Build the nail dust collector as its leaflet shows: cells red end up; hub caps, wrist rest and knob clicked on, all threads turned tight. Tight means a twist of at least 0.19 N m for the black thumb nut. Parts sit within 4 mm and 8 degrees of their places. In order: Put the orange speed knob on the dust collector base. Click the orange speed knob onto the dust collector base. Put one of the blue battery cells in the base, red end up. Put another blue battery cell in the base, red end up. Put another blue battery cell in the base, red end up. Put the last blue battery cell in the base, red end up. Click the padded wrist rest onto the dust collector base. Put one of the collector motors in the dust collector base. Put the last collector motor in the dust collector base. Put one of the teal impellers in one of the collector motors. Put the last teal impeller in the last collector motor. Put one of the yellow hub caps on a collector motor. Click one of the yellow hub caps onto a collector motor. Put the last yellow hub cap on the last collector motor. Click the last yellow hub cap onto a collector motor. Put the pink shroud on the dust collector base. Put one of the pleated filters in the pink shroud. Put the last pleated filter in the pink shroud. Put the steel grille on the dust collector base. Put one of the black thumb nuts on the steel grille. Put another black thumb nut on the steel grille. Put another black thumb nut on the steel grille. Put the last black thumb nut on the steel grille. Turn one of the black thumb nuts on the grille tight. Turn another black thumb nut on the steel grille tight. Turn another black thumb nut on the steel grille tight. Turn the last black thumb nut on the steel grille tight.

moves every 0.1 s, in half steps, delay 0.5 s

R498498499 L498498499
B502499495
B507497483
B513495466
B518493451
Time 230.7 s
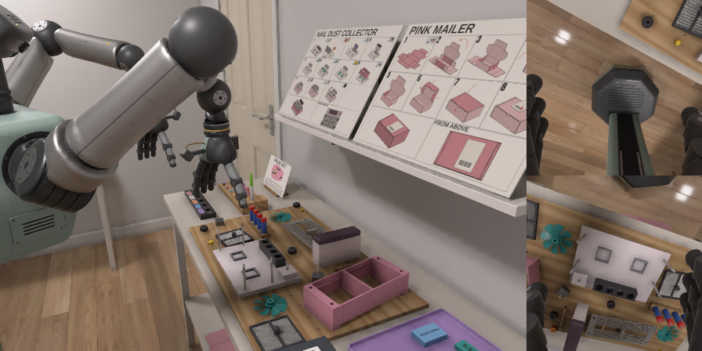C519 R471595478500600499430500571126t500425645i523574647m500574647r477574647e477507405 L416591550500600500570500429126t500576645i523426647m500426647r477426647e343501563

B523490440
B525489435
L498498496 B526488433
B524489435
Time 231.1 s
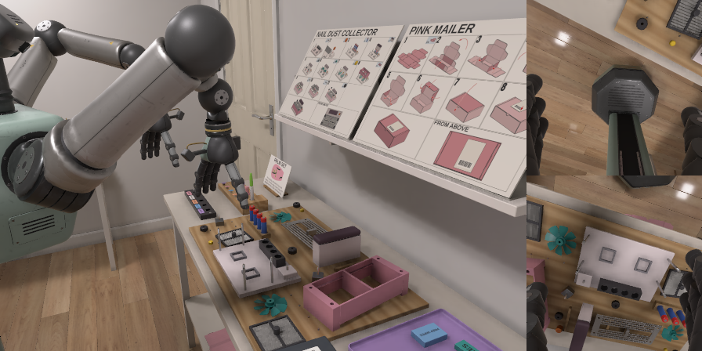C519 R475594473500600499433501575126t500425645i523574647m500574647r477574647e477507401 L423591548500600500567500425126t500576645i523426647m500426647r477426647e351501564

B521491444
B517493454
L495498501 B511495470
B504498487
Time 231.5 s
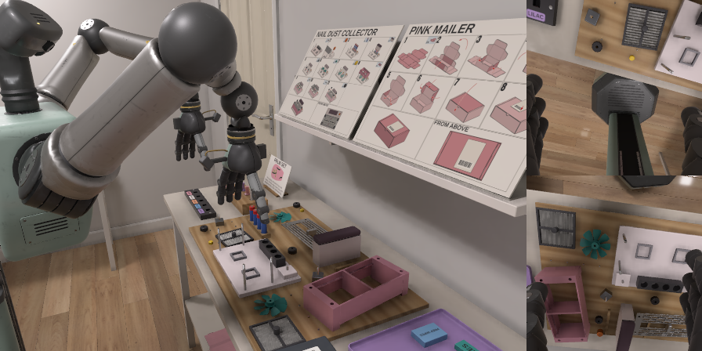C519 R489595453500600499449500586126t500425645i523574647m500574647r477574647e477507381 L453591537499600500551500414126t500576645i523426647m500426647r477426647e385501566

hold
hold
hold
hold
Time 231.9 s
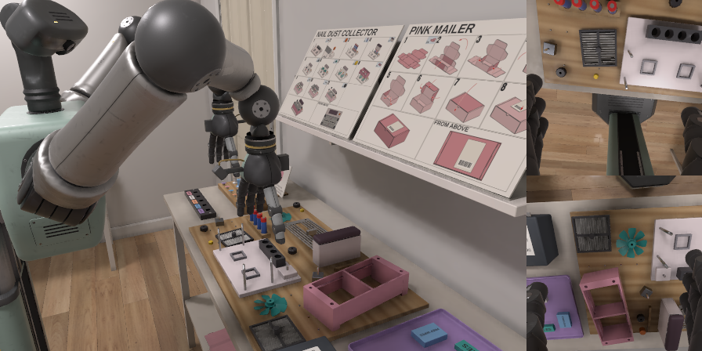C519 R497595437499600500462500592126t500425645i523574647m500574647r477574647e474507367 L472591525499600500538500408126t500576645i523426647m500426647r477426647e409501564

hold
hold
hold
hold
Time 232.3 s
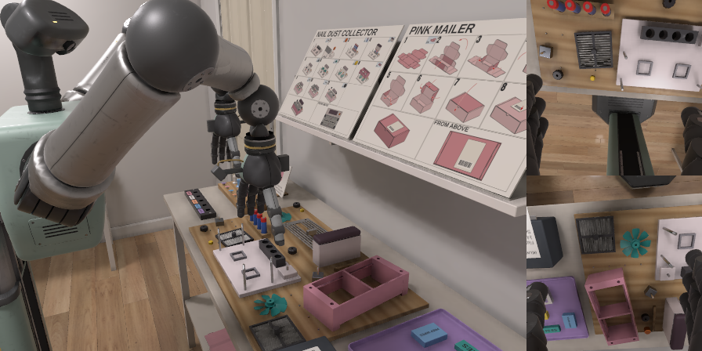C519 R496594437500600499462501592126t500425645i523574647m500574647r477574647e474507367 L472591525500600500538500408126t500576645i523426647m500426647r477426647e409501564

Ri500502499r500502499
Ri500509496r500509496
Ri500514493r500514493
Ri500523487r500523487
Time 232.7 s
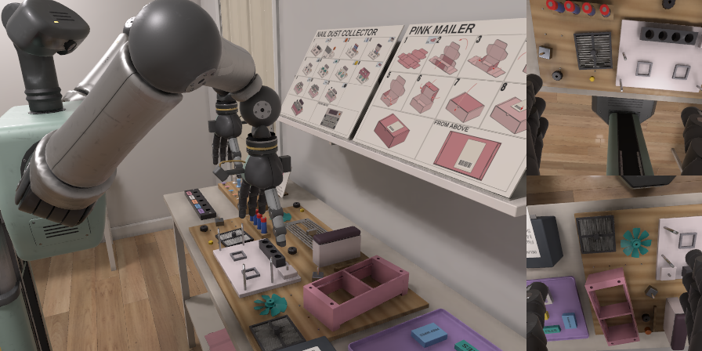C519 R497595437500600499462500592126t500425645i523574647m500574647r477574647e474507367 L472591524499600500538500408126t500576645i523426647m500426647r477426647e410501564

Ri500516490r500516490
Ri500513491r500513491
Ri500509493r500509493
hold
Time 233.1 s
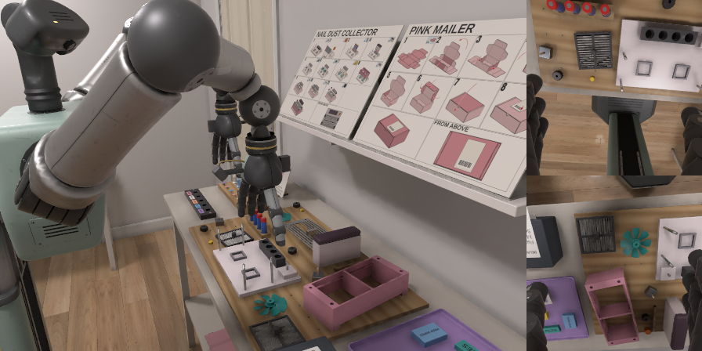C519 R496595437500600499462500592126t500425645i523580644m500574647r477580644e474507367 L472591525499600500538500408126t500576645i523426647m500426647r477426647e410501564

hold
R502502504499508502500t500503500m500497500 L493508512499484502500
R508506507498516503500t500507500m500494500 L487520525497464505500
R510508511497518505500t500510500m500491500 L482532543493442508500
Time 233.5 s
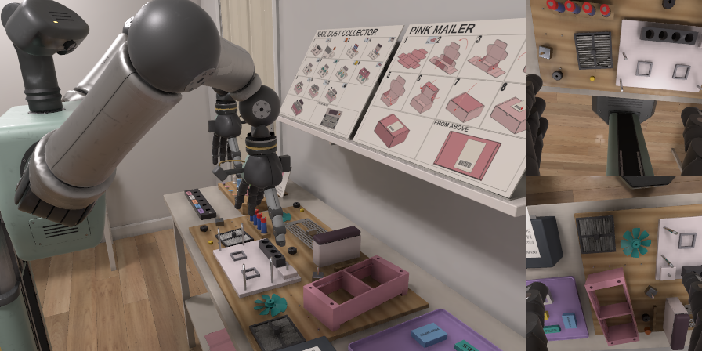C519 R496595437500600499462500592126t500424645i523599632m500574647r477599632e474507367 L472591525499600500538500408126t500576645i523426647m500426647r477426647e410501564

R510506511499520506500t500511500m500490500 L478540557493426508500
R513510513500528507500t500510500m500489500 L472546563490418508500
R519512516499536509500t500508500m500489500 L469548563489414507500e460552563
R520514517498538511500t500506499m500489499 L470546562488414505500
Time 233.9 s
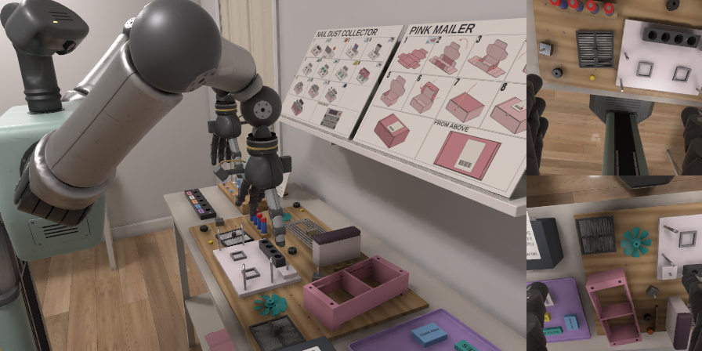C519 R497596437498600499467501595126t500427645i523602630m500571647r477602630e475507369 L471593527498600499550500413126t500576645i523426647m500426647r477426647e409503566

R520514517500538512500t500505499m500489499 L471544560488414505500
R523516516503540511500t500506500m500489500 L470546562487414502500
R524516514504540509500t500507500m500489500e518518513 L473542556488420500500
R522516513504540509500t500508500m500488500 L477532542491438499500
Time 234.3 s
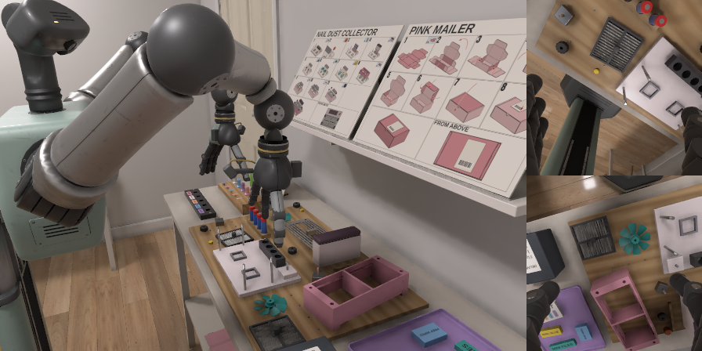C519 R501598440492600499488500599102t500439646i523601630m500558647r477601630e479509373 L466603540495599489590500456126t500576645i523426647m500426647r477426647e403514579

R521516515506542510500t500509500m500488500 L484522528494458499500
R524516514507542511500t500509500m500488500 L492510514498478499500
R525518513510542511500t500509500m500488500
R523518512510540511500t500509500m500488500
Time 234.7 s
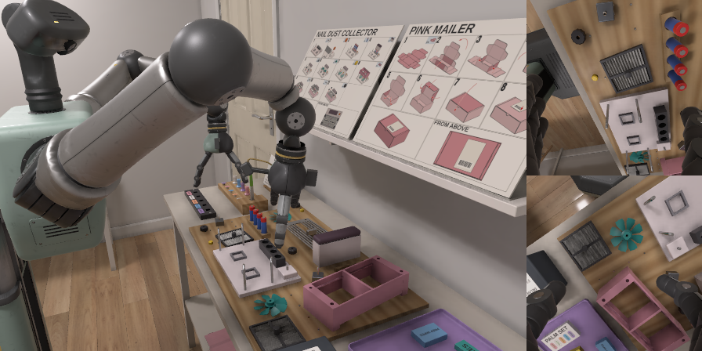C519 R506602444484599503517500598083t500445645i523601630m500545647r477601630e483513376 L461613552504598479598500518126t500576645i523426647m500426647r477426647e388527592

R522516513511540509500t500509500m500495500
R521514515512540507500t500509500m500495500e505530480
R520516514512542507500t500510500
R520516514512540507500t500511499 L498498499
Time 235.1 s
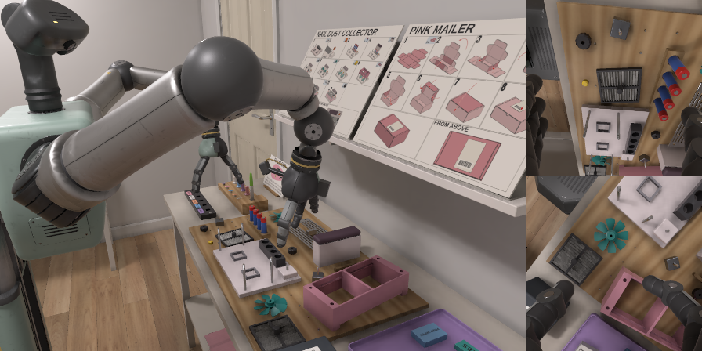C519 R511605448478597514547498588061t500454645i523601630m500532647r477601630e487520375 L459616556509597477593500538126t500576645i523426647m500426647r477426647e382532595

R522516513515540506500t500509500m500499500
R524516514516540505500t500510497i500499500m500484495r500499500
R523518516517540503500t500501500i500501499m500500501r500501499
R520518517517540503500t500502500m500502501
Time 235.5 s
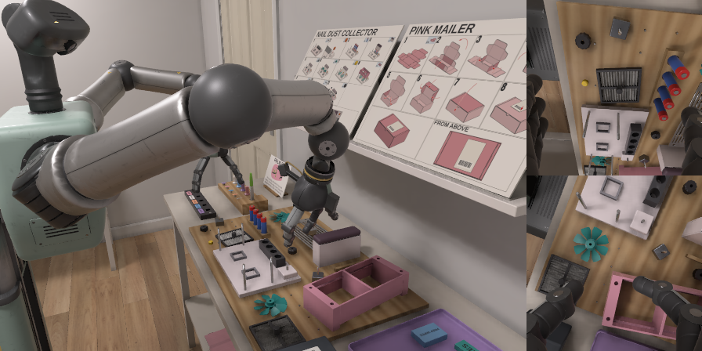C519 R516609451478594528572496569044t500463645i523601630m500525646r477601630e488527370 L459616556509597478593500537126t500576645i523426647m500426647r477426647e382532594

R522520518517540503500t500502501i500503498r500503498e495534474
R529522522516536500500i500504496r500504496e499530486
R536526526514532499500i500502498r500502498e505530496
R537530527514530499500e508530502
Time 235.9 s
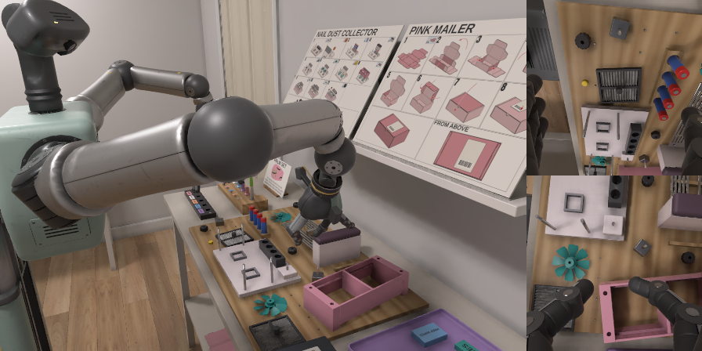C519 R522613455485589544589493544025t500473644i523599632m500516644r477599632e488536363 L459616556509597478593500537126t500576645i523426647m500426647r477426647e382532594

R538528530514528499500
R538528530510522499500
R538530530505514499500
R537528531505508499500
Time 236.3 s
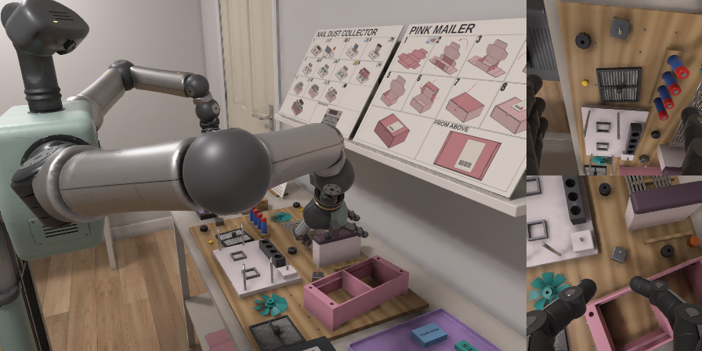C519 R529619461498583556598491517031t500474645i523602630m500523647r477602630e488543359 L459616556509597478593500537126t500576645i523426647m500426647r477426647e382532594

R540528531505508499500
R540528531
R538530530501502498500e523508551
R540530531e524516558
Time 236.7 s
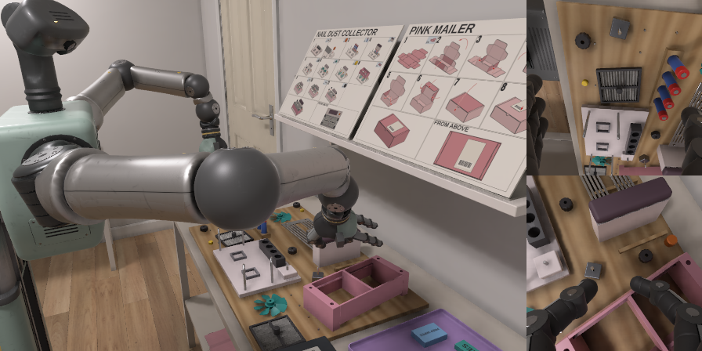C519 R538625467508579561600490500031t500475645i523602629m500523647r477602629e491548363 L459616556509597478593500537126t500576645i523426647m500426647r477426647e382532595

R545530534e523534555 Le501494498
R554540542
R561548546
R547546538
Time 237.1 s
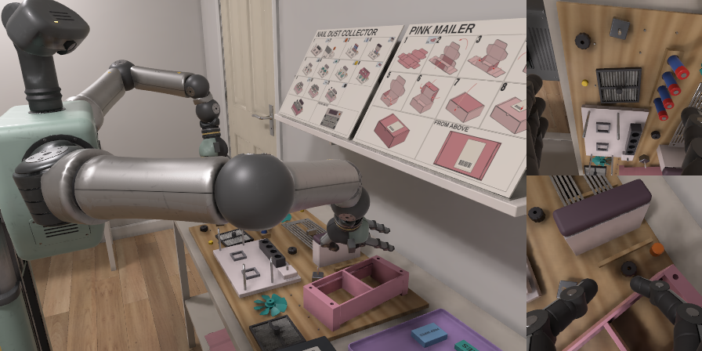C519 R547632474510577563599490497031t500475645i523602629m500523647r477602629e495551371 L459616556509597478593500537126t500576645i523426647m500426647r477426647e382532594

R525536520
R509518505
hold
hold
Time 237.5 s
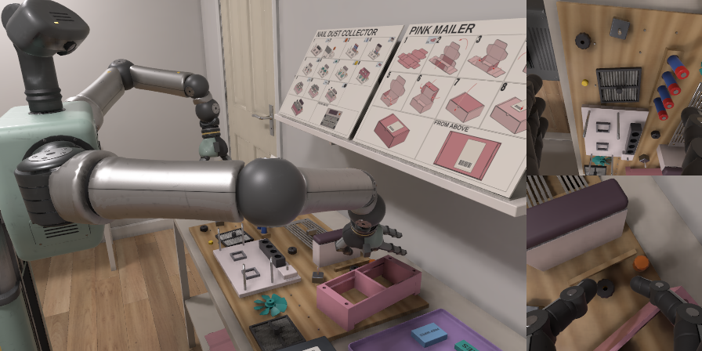C519 R559641483510577563599490497031t500475645i523602629m500523647r477602629e500559386 L459616556509597478593500537126t500576645i523426647m500426647r477426647e382531594

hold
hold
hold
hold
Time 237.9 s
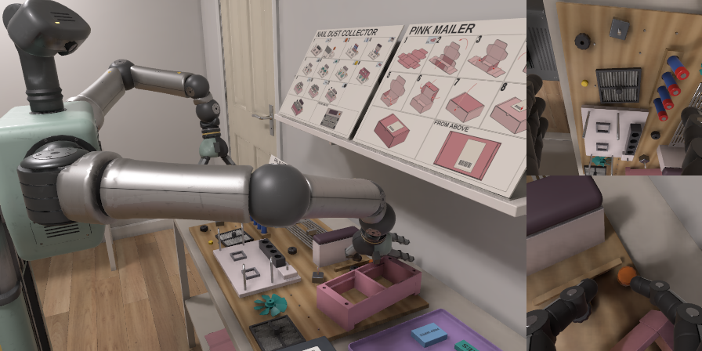C519 R562646486510577563599490497031t500475645i523602629m500523647r477602629e501562392 L459616556509597478593500537126t500576645i523426647m500426647r477426647e382531594

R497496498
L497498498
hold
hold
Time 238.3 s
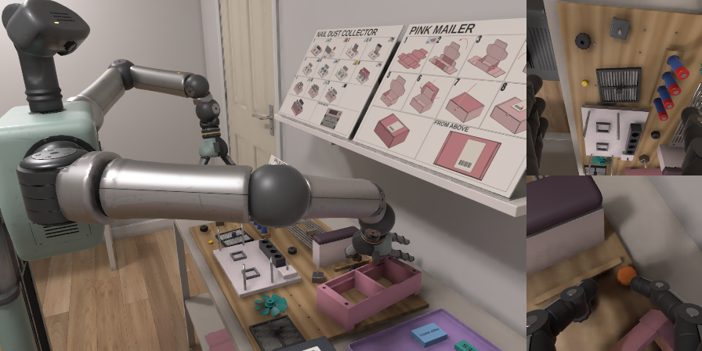C519 R562646486511577563599489496031t500475645i523602629m500523647r477602629e501562392 L459616556508597478593500537126t500576645i523426647m500426647r477426647e382531594

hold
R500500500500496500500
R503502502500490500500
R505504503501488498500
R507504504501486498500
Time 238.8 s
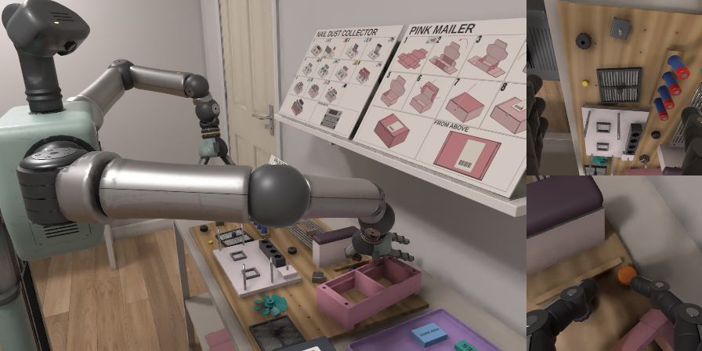C519 R562646486511577563599489496031t500475645i523602629m500523647r477602629e501562392 L458616556509597478593500537126t500576645i523426647m500426647r477426647e382531594

R506504506501484498500
R506502506501484498500
R507504504501486498500
R507504504501488498500
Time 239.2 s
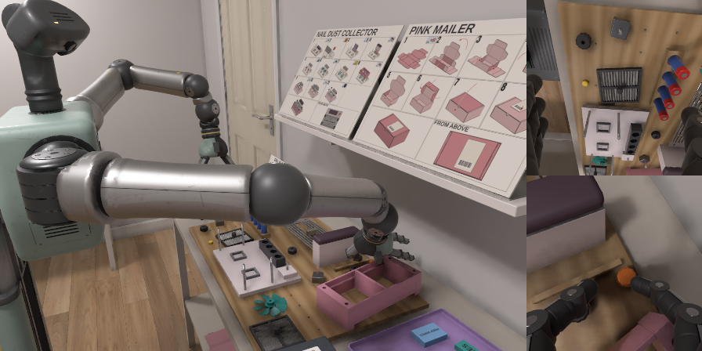C519 R563647487507577563599489502031t500475645i523602629m500523647r477602629e501563394 L458616556509597478593500537126t500576645i523426647m500426647r477426647e382531594

R505506503500490500500
R503508502
R503508502
R503506502501500498500
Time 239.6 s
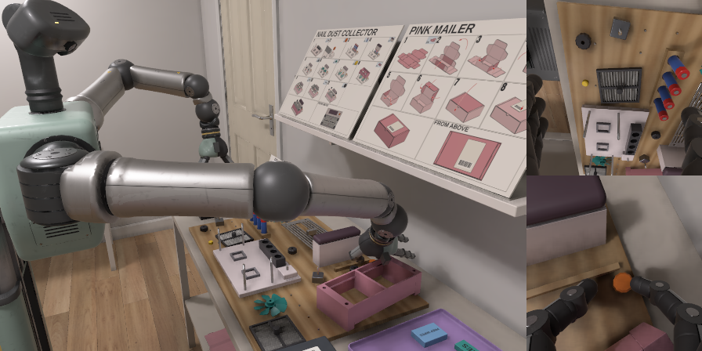C519 R565648488500577564598488513031t500475645i523602629m500523647r477602629e502564401 L458616556509597478593500537126t500576645i523426647m500426647r477426647e382531594

R504506500
R502508501
R500508500 L499498497
R498506499
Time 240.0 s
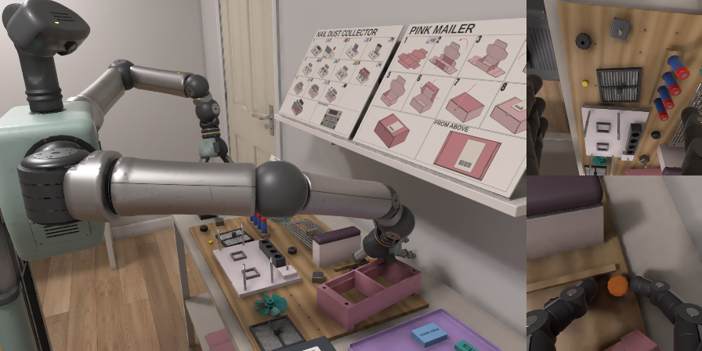C519 R566650489497577564598488518031t500475645i523602629m500523647r477602629e502566407 L458616556509597478593500537126t500576645i523426647m500426647r477426647e382531594

R497498498 L498498499
hold
hold
hold
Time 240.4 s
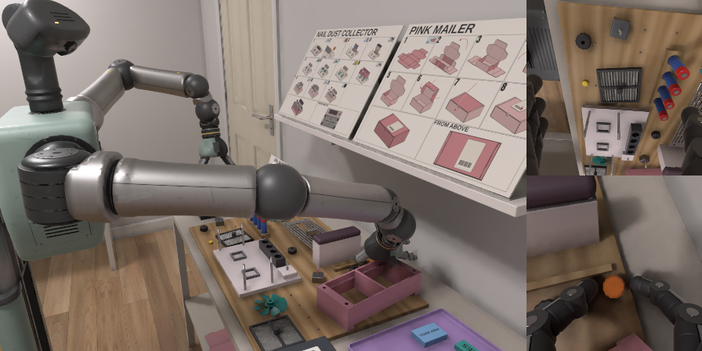C519 R567651490498576564598488518031t500475645i523602629m500523647r477602629e501568408 L459616556509597478593500537126t500576645i523426647m500426647r477426647e382531594

hold
hold
R499500497499502506500
R501500498497504510500
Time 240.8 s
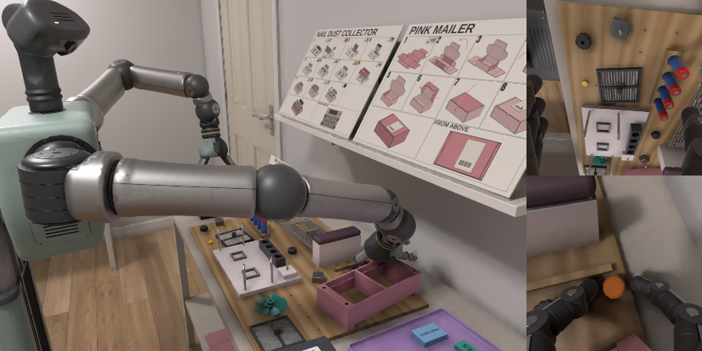C519 R567651490498576564598488518031t500475645i523602629m500523647r477602629e501568408 L459616556508597478593500537126t500576645i523426647m500426647r477426647e382531594

R498500499499504506500
hold
hold
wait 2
Rt500502500m500498500
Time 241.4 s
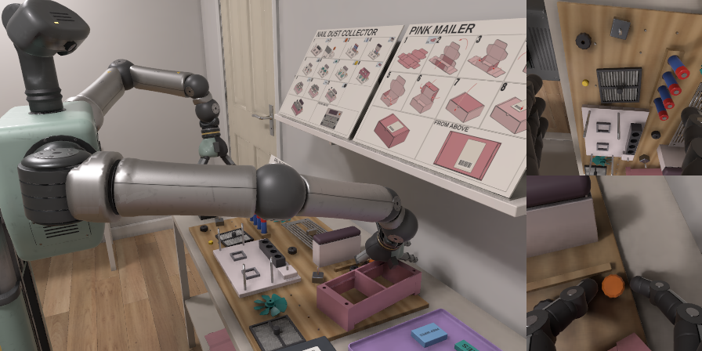C519 R567652490496577563598492516031t500475645i523602629m500523647r477602629e501568411 L459616556509597478593500537126t500576645i523426647m500426647r477426647e382531594

Rt500505500m500494500
hold
Rt500505500m500494500
R498498499t500505500m500494500
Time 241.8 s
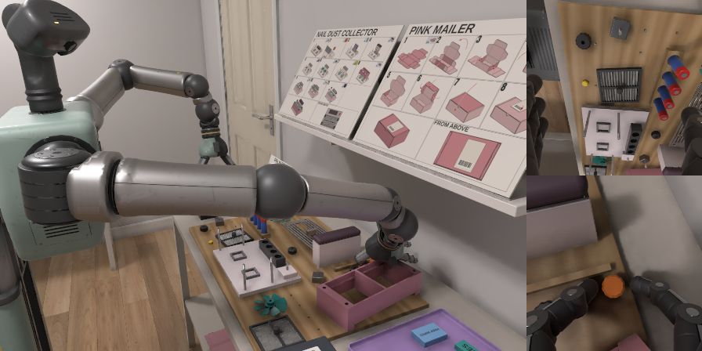C519 R567652490496577564598492516030t500475645i523602629m500523647r477602629e501568411 L458616556509597478593500537126t500576645i523426647m500426647r477426647e382531594

Rt500505500m500494500
Rt500501500m500498499
Rt500506498i500498502m500490496r500498502
Rt500511495i500494505m500481491r500494505
Rt500515494m500477489
